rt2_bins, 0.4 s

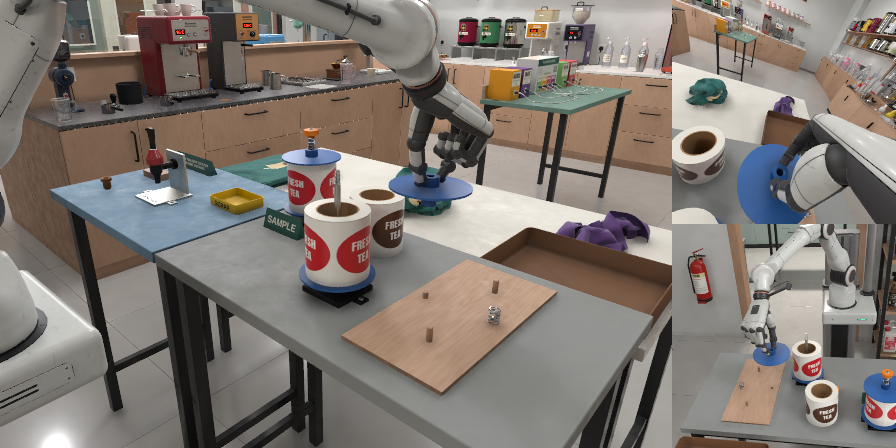R 716 -302 244, 10 24 -97, 94 -34 1, 10, tips 22 45 176, 22 89 178, 10 63 90, -15 60 81, -31 59 73. Camera -44 -753 507, 69 62 -38, 67 -75 0

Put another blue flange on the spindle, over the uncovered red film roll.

0 93 175 171 127 129 145 255 128 128 128 128 128 128 128 129 126 128 129 127 128 129 127
